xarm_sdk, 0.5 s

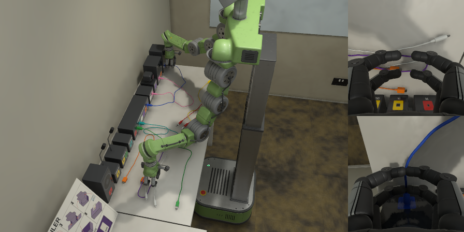R 515 -518 888, -7 0 -100, 2 100 0, 0, tips 18 -6 131, 18 6 131, -18 8 131, -18 -8 131. L 349 525 925, 0 0 -100, 0 100 0, 14, tips 19 15 130, 18 -15 130, -18 -16 130, -18 15 130. Base. Camera -19 1357 2249, 20 -69 -70, -97 -24 -4
right.set_servo_cartesian([515.3, -518.4, 887.6, 180.0, -4.2, 178.9])
right.set_gripper_position(0)
right.move_thumb(18.5, -6.1, 130.7)
right.move_index(18.4, 5.8, 131.0)
right.move_middle(-18.4, 7.6, 130.6)
right.move_ring(-18.4, -7.9, 130.7)
left.set_servo_cartesian([348.9, 525.0, 925.1, -179.9, 0.2, -179.8])
left.set_gripper_position(97)
left.move_thumb(18.5, 15.2, 130.4)
left.move_index(18.4, -15.2, 130.4)
left.move_middle(-18.4, -15.5, 130.4)
left.move_ring(-18.4, 15.4, 130.5)
base.move(0.0, 0.0, 0.0)

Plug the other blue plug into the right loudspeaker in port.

right.set_servo_cartesian([528.9, -518.7, 892.6, 180.1, -3.9, 179.1])
right.move_thumb(18.5, 10.0, 117.9)
right.move_index(18.4, -19.5, 110.7)
right.move_middle(-18.4, -17.2, 111.3)
right.move_ring(-18.4, 16.7, 111.9)
left.set_servo_cartesian([348.3, 525.2, 925.2, -179.9, 0.2, -179.8])
left.set_gripper_position(96)
left.move_thumb(18.5, 15.1, 130.4)
left.move_index(18.4, -15.8, 130.6)
left.move_middle(-18.4, -15.3, 130.3)
left.move_ring(-18.4, 16.0, 130.6)
base.move(-0.6, 0.0, -0.1)
